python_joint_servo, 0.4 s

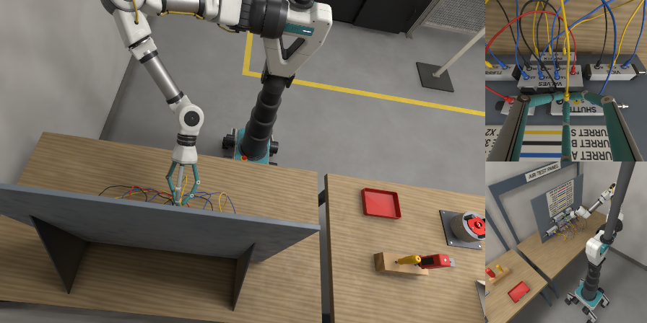R joints -50 124 15 124 14 -39 52, 639 -313 1065, 73 -1 -68, 34 87 36, 13, tips 0 -11 200, 8 8 198, -14 8 200. Torso joints 466. Base. Camera 907 -191 1964, -45 7 -89, -10 99 13
arm.servo_j([-0.876, 2.159, 0.261, 2.161, 0.245, -0.687, 0.901])
arm.gripper.move(0.013)
arm.move_thumb(0.000, -0.011, 0.200)
arm.move_index(0.008, 0.008, 0.198)
arm.move_middle(-0.014, 0.008, 0.200)
torso.move(0.466)
base.move(0.000, 0.000, 0.000)

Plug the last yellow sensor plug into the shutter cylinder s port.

arm.servo_j([-0.924, 2.189, 0.294, 2.113, 0.238, -0.661, 0.916])
arm.gripper.move(0.000)
arm.move_thumb(0.000, -0.002, 0.197)
arm.move_index(0.001, -0.005, 0.194)
arm.move_middle(-0.013, 0.008, 0.200)
